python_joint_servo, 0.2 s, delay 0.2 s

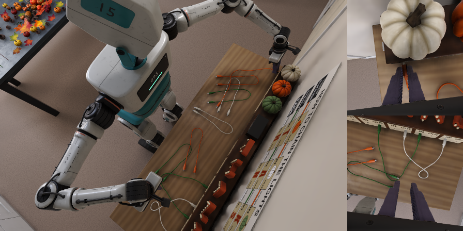R joints 120 81 -105 120 99 -97 39, 368 -371 232, 6 0 -100, 0 -100 0, 26. L joints 92 60 -119 59 108 -51 -8, 566 536 41, 27 -1 -96, -5 -100 0, 12. Torso joints 382. Base. Camera 482 -269 1123, -24 23 -94, 84 53 -9
right.servo_j([2.090, 1.410, -1.840, 2.096, 1.725, -1.691, 0.688])
right.gripper.move(0.026)
left.servo_j([1.603, 1.044, -2.083, 1.033, 1.891, -0.899, -0.139])
left.gripper.move(0.012)
torso.move(0.382)
base.move(0.000, 0.000, 0.000)

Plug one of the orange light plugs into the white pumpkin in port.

right.servo_j([2.089, 1.405, -1.841, 2.093, 1.725, -1.690, 0.689])
left.servo_j([1.573, 0.987, -2.054, 0.938, 1.929, -0.917, -0.183])
left.gripper.move(0.000)
